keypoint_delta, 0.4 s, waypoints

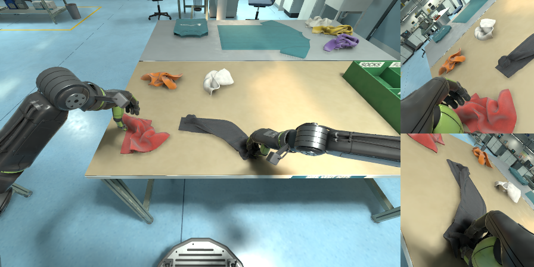R 199 519 343, -3 100 4, -54 -5 84, 0, tips 17 45 119, 21 61 125, 4 60 124, -12 58 122, -27 60 109. L -227 387 385, 0 100 4, -22 4 -97, 54, tips 15 -12 124, 21 -81 125, 4 -81 125, -13 -82 122, -28 -84 109. Base. Head 0 50. Camera 1335, 0 77 64, 100 0 0

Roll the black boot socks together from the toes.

R498503504498499503503500496t502521489i499481493m501490497r500498500l500498500 L500500501499501495501501504t501500500i500500500m500500500r500500500l500500500 B500500500
